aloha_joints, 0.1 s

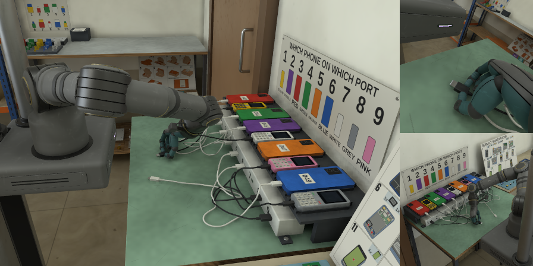R joints 61 74 69 111 143 -72 106, 321 45 -2, -36 -12 -93, -33 94 0, 6, tips 15 25 90, 15 50 92, 6 37 57. Torso joints 565. Base. Camera 297 -776 502, 14 88 -46, 99 -15 1
[1.062, 1.299, 1.197, 1.939, 2.497, -1.255, 1.853, 0.07, 0.015, 0.025, 0.090, 0.015, 0.050, 0.092, 0.006, 0.037, 0.057, 0.565, 0.000, 0.000, 0.000]

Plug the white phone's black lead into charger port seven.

[1.058, 1.276, 1.230, 1.925, 2.508, -1.330, 1.809, 0.00, 0.015, 0.030, 0.088, 0.016, 0.045, 0.089, 0.006, 0.037, 0.055, 0.565, 0.000, 0.000, 0.000]
